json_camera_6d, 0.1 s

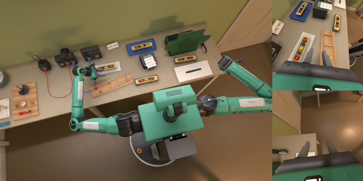R 695 -166 1380, 56 7 83, 33 90 -30, 57. L -262 -139 1462, 68 -2 73, 34 89 -30, 33. Base. Camera 1461, -2 -31 -95
{"right": {"position": [0.695, -0.166, 1.380], "rotation": [0.762, -0.436, -0.478, 0.326, 0.897, -0.298], "gripper": 0.057}, "left": {"position": [-0.262, -0.139, 1.462], "rotation": [0.647, -0.455, -0.612, 0.345, 0.890, -0.297], "gripper": 0.033}, "base": [0.000, 0.000, 0.000]}

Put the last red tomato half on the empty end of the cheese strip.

{"right": {"position": [0.696, -0.166, 1.380], "rotation": [0.762, -0.437, -0.478, 0.326, 0.897, -0.299], "gripper": 0.057}, "left": {"position": [-0.298, -0.097, 1.467], "rotation": [0.632, -0.477, -0.611, 0.368, 0.879, -0.304], "gripper": 0.033}, "base": [0.000, 0.000, 0.000]}
